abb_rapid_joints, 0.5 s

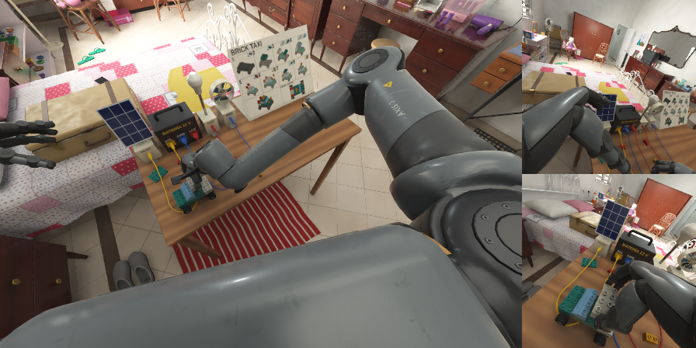R joints 83 34 -105 116 26 -49 115, 441 142 115, -12 27 -96, 93 36 -2, 57, tips 17 11 124, 27 84 125, 6 84 124, -14 43 56. L joints -68 85 46 110 -22 30 168, 467 391 324, 24 -77 -59, -95 -31 1, 96, tips 17 13 122, 29 -106 123, 6 -107 125, -18 -107 121. Torso joints 676. Camera 115 -12 634, 49 -11 -86, -22 -97 0
T_ROB_R: MoveAbsJ [83.1,34.4,-105.4,116.2,25.7,-49.1,115.4], vmax, fine, tool0;
T_ROB_R: g_MoveTo 56.8;
T_ROB_R: Set_thumb [17.2,10.9,123.6];
T_ROB_R: Set_index [27.0,84.4,124.7];
T_ROB_R: Set_middle [5.6,84.0,124.3];
T_ROB_R: Set_ring [-13.6,43.2,56.4];
T_ROB_L: MoveAbsJ [-67.7,85.2,46.0,109.9,-22.5,30.2,168.3], vmax, fine, tool0;
T_ROB_L: g_MoveTo 96.0;
T_ROB_L: Set_thumb [16.9,12.7,122.0];
T_ROB_L: Set_index [29.1,-106.0,123.5];
T_ROB_L: Set_middle [5.6,-106.9,124.6];
T_ROB_L: Set_ring [-18.0,-107.0,121.0];
Set_torso [675.7];

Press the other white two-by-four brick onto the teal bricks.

T_ROB_R: MoveAbsJ [82.6,33.9,-105.5,115.5,25.3,-49.2,115.3], vmax, fine, tool0;
T_ROB_R: g_MoveTo 41.9;
T_ROB_R: Set_thumb [21.7,55.9,109.7];
T_ROB_R: Set_index [25.0,60.7,121.7];
T_ROB_R: Set_middle [5.6,60.4,118.3];
T_ROB_R: Set_ring [-13.5,43.3,56.4];
T_ROB_L: MoveAbsJ [-67.7,85.3,45.9,110.0,-22.5,30.1,168.3], vmax, fine, tool0;
T_ROB_L: Set_index [29.1,-105.9,123.5];
